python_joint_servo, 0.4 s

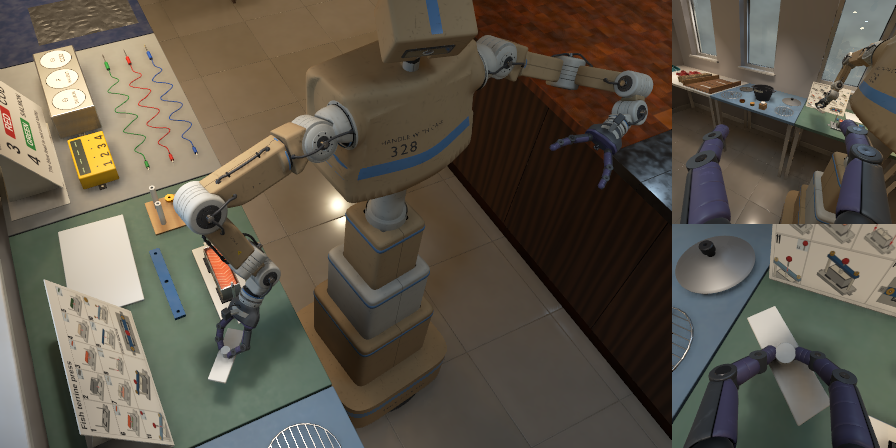R joints 26 87 -101 115 -2 -66 -104, 140 -616 115, 19 -62 -76, -97 -22 -6, 17, tips 0 -16 146, 0 18 146. L joints 15 63 8 95 -78 51 136, 348 301 449, 17 -98 -14, -96 -20 19, 126, tips 0 75 146, 0 -74 147. Torso joints 725. Base. Camera 864 -828 1528, -50 37 -78, 57 82 3
right.servo_j([0.449, 1.524, -1.760, 2.005, -0.044, -1.146, -1.820])
right.gripper.move(0.017)
right.move_thumb(0.000, -0.016, 0.146)
right.move_index(0.000, 0.018, 0.146)
left.servo_j([0.265, 1.100, 0.135, 1.667, -1.368, 0.895, 2.379])
left.gripper.move(0.126)
left.move_thumb(0.000, 0.075, 0.146)
left.move_index(0.000, -0.074, 0.147)
torso.move(0.725)
base.move(0.000, 0.000, 0.000)

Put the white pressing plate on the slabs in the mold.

right.servo_j([0.566, 1.516, -1.563, 2.113, -1.078, -1.062, -0.787])
right.gripper.move(0.003)
right.move_thumb(0.000, 0.003, 0.137)
right.move_index(0.000, -0.010, 0.133)
